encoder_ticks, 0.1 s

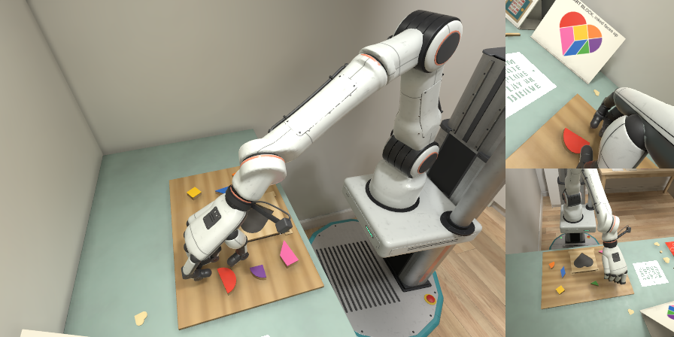R joints -18 14 104 -11 31 -2, 656 216 43, -3 0 -100, 97 26 -3, 21, tips 24 37 155, 24 97 156, 9 62 105, -14 57 94, -30 55 85. Torso joints 402. Base. Camera 619 558 649, -11 -74 -66, -98 18 -3
1839,2210,3228,1922,2401,2029,21,24,37,155,24,97,156,9,62,105,-14,57,94,-30,55,85,402,0,0,2048

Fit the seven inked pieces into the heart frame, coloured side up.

1837,2209,3235,1934,2396,2022,21,24,37,154,24,97,156,9,62,105,-14,58,94,-30,55,85,402,0,0,2048
